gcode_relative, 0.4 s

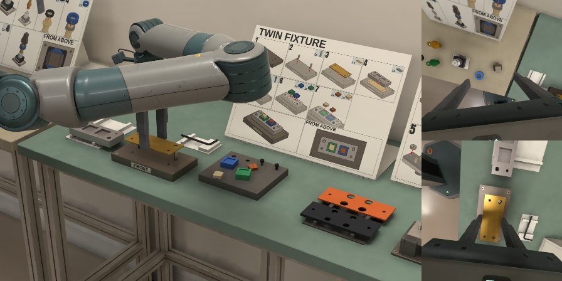R 366 -417 65, 0 0 -100, 91 -42 0, 55. L 672 37 283, 0 0 -100, 0 -100 0, 128. Camera -1098 -820 817, 88 16 -45, 17 -98 -1

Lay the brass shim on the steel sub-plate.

T1 G91 G1 X-1.3 Y-0.4 Z-8.8 A0.1 B0.1 C-0.5 S45.3
T2 G91 G1 X-0.1 Y0.0 Z0.0
